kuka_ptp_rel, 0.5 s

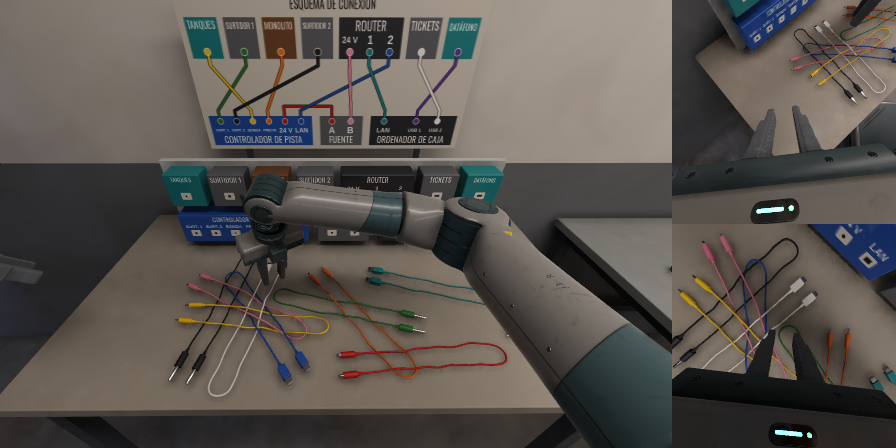R joints 83 1 -84 87 70 -87 53, 615 153 86, 22 13 -97, 53 -85 1, 30. L joints 78 98 -69 108 109 -67 -26, 498 560 220, 47 -32 -82, -56 -83 0, 30. Torso joints 647. Base. Head 0 36. Camera 140 2 589, 81 0 -59, 0 -100 0

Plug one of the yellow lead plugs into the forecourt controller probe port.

R: PTP_REL {A1 -1.03, A2 -0.66, A3 -0.59, A4 -1.10, A5 -0.95, A6 0.70, A7 -0.32}
L: PTP_REL {A1 -0.01, A2 0.01, A3 -0.05, A4 -0.06, A5 0.05, A6 0.03, A7 -0.09}
